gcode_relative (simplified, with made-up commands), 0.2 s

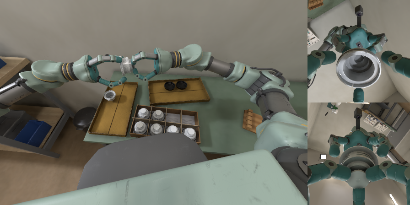R 460 1 330, -1 100 0, -100 -1 0, 23, tips 0 -21 130, 16 10 130, -16 9 130. L 461 40 330, 0 -100 0, 100 0 0, 76, tips 0 46 146, 40 -23 146, -39 -23 146. Base. Camera 98 -13 590, 57 -11 -81, -19 -98 0

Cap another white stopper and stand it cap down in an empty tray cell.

T1 G91 G1 X0.2 Y-0.9 Z-0.5 A0.0 B0.0 C0.0 S7.5
T2 G91 G1 X0.4 Y0.8 Z-0.2 A0.0 B0.0 C0.0 S78.8
